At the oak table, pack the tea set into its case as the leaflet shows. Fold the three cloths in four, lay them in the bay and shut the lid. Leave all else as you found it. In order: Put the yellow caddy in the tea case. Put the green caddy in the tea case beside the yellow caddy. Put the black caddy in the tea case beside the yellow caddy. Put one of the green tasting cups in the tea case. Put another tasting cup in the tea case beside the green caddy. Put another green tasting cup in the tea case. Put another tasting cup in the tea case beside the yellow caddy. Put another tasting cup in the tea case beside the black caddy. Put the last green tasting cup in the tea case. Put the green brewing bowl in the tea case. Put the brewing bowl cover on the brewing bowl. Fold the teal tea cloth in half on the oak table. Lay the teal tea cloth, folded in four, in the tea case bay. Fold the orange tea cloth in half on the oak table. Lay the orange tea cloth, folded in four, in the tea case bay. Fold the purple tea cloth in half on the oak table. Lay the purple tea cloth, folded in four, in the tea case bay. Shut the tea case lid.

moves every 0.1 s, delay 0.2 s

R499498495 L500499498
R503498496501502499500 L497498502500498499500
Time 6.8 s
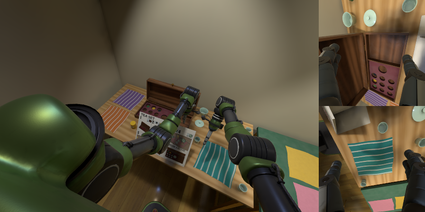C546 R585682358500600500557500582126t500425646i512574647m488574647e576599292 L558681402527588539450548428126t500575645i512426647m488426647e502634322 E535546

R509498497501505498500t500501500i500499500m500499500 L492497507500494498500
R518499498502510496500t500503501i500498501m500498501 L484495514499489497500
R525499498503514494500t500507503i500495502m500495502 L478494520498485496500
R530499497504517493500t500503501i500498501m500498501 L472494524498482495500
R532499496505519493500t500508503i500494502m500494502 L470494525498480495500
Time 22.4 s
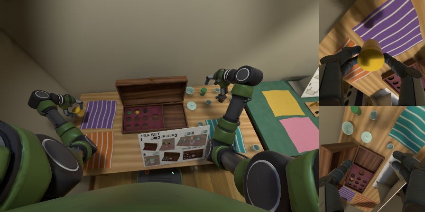C560 R581646361498598517559515420085t500449646i512550647m488550647e572648274 L367689347500600500563500578041t500529645i512471647m488471646e419645275 E503560

L522501501500501500500
L537505504500502500500
L548507505500503500500
L555508506500504500500
L558507505500504500500
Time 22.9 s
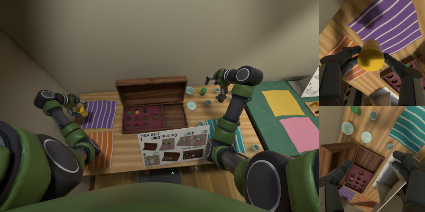C560 R581646361498598517559515420085t500449646i512550647m488550647e572648274 L375690348500600500564500577041t500529645i512471647m488471646e422646274 E503560

L558507505500504500500
L557507505500503500500
L556508505500503499500
L556508505501503499500
L556508506501504499500
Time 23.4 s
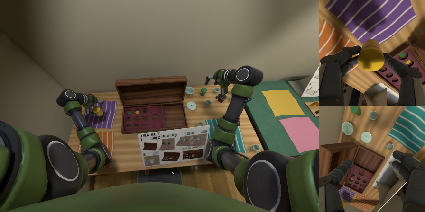C560 R581647361498598517559515420085t500449646i512550647m488550647e571648274 L399693351499600500568501573041t500529645i512471647m488471646e435651268 E503560

L556508506
L556508507500503500500
L556509509500503500500
L554510513
L553512517
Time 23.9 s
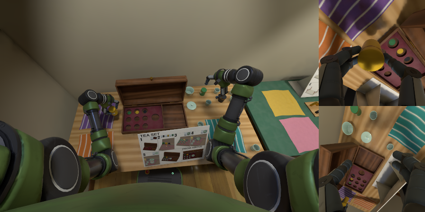C560 R581647361498598517559515420085t500449646i512550647m488550647e571648274 L424697354499600500572501570041t500529645i512471647m488471646e443653263 E503560

L551513519
L551514520
L547518520
L543523519
L530528515
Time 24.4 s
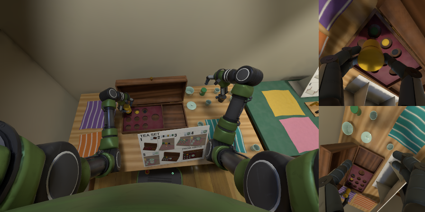C560 R581647361498598517559515420085t500449646i512550647m488550647e571648274 L447703362499600499573501568041t500529645i512471647m488471646e447653264 E503560

L518529512
L507525507
L503517504
L500509501
hold
